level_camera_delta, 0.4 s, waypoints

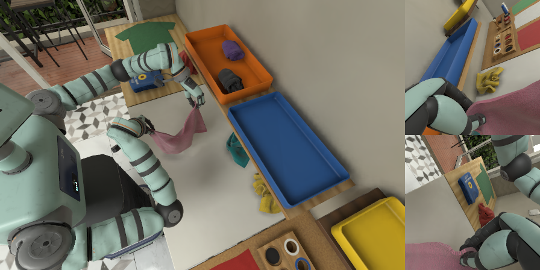R -194 628 386, 36 93 11, -29 0 96, 0, tips 10 32 105, 19 42 106, 4 42 106. L -22 570 464, 4 100 -6, -88 6 47, 0, tips 16 -36 103, 14 -48 105, 4 -42 103. Base. Camera 1696, 1 86 51, 100 -1 0

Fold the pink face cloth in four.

R479478492496500515500t505525489i497483492m500490495 L500516500503533504500t499483492i503515494m500502500 B500500500
